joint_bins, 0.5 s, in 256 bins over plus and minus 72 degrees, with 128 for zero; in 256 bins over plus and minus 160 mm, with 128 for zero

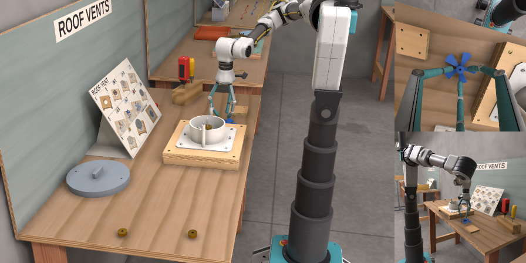R joints 66 64 -96 132 63 -77 -5, 402 -247 55, 0 0 -100, 24 97 0, 43, tips 0 -28 200, 24 14 200, -24 14 200. Torso joints 475. Base. Camera 111 1563 850, 20 -88 -43, -97 -22 0

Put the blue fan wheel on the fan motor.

124 126 127 124 124 131 127 63 128 128 128 128 128 128 128 128 128 128 128 128 128
